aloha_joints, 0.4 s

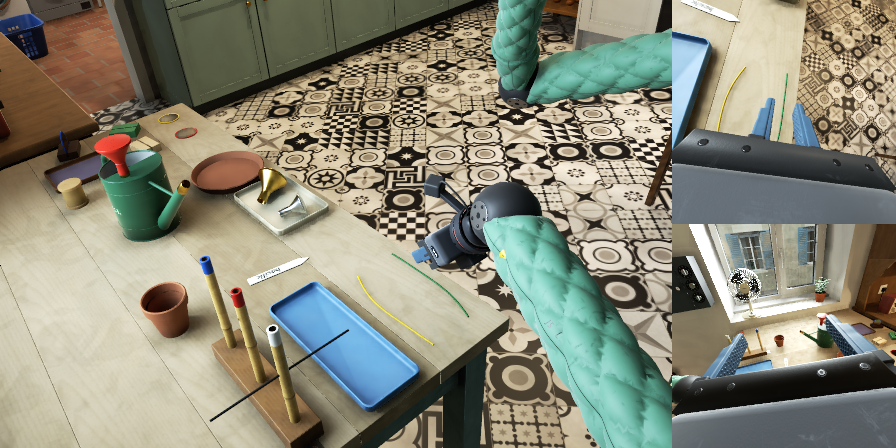R joints 51 45 -11 136 -134 73 25, 686 -257 1317, 92 39 -7, 39 -91 13, 110. L joints 68 39 -73 121 58 -59 -154, 716 -41 928, 40 -58 -71, -83 -56 -1, 26. Torso joints 601. Camera 814 671 1526, 5 -80 -59, -99 2 -11
[1.194, 0.681, -1.280, 2.107, 1.012, -1.032, -2.693, 0.24, 0.891, 0.791, -0.193, 2.369, -2.334, 1.280, 0.428, 1.00, 0.601]

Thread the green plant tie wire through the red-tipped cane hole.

[1.175, 0.674, -1.287, 2.099, 0.989, -1.024, -2.694, 0.24, 0.890, 0.791, -0.193, 2.369, -2.333, 1.279, 0.428, 1.00, 0.601]
